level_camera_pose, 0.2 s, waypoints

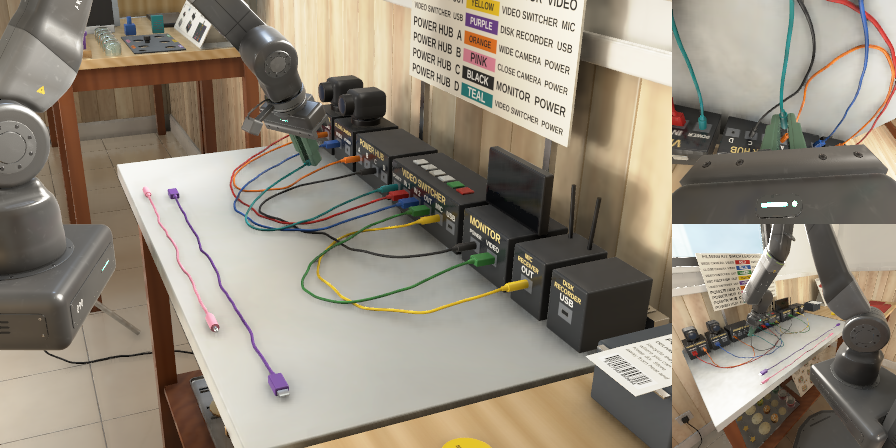R -48 458 1369, 27 89 37, -79 -1 61, 10. Camera 534, 0 40 92, 100 0 0
R488615592527589537421499561010

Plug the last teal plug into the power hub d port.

R495615589533589531431500573000
